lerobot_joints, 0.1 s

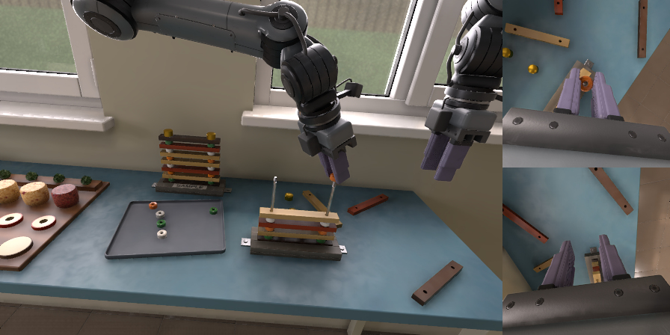R joints 88 55 -122 134 -65 -23 74, 277 -248 224, 0 0 -100, -100 0 0, 36. L joints 57 25 -100 121 -48 -47 -83, 276 -57 201, 19 -44 -88, -91 -42 2, 20. Torso joints 556. Base. Camera -188 110 429, 89 0 -45, 4 -100 6
{"right_j1.pos": 88.1, "right_j2.pos": 55.0, "right_j3.pos": -122.1, "right_j4.pos": 134.2, "right_j5.pos": -65.3, "right_j6.pos": -23.5, "right_j7.pos": 74.3, "right_grip.pos": 38, "left_j1.pos": 56.8, "left_j2.pos": 24.5, "left_j3.pos": -99.6, "left_j4.pos": 120.7, "left_j5.pos": -48.2, "left_j6.pos": -46.9, "left_j7.pos": -83.2, "left_grip.pos": 21, "t1.pos": 556.1, "forward.pos": 0.0, "left.pos": 0.0, "turn_left.pos": 0.0}

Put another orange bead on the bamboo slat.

{"right_j1.pos": 88.1, "right_j2.pos": 54.8, "right_j3.pos": -122.1, "right_j4.pos": 134.2, "right_j5.pos": -65.4, "right_j6.pos": -23.5, "right_j7.pos": 74.5, "right_grip.pos": 38, "left_j1.pos": 56.2, "left_j2.pos": 25.1, "left_j3.pos": -100.2, "left_j4.pos": 120.2, "left_j5.pos": -45.8, "left_j6.pos": -46.8, "left_j7.pos": -85.4, "left_grip.pos": 0, "t1.pos": 556.1, "forward.pos": 0.0, "left.pos": 0.1, "turn_left.pos": 0.0}
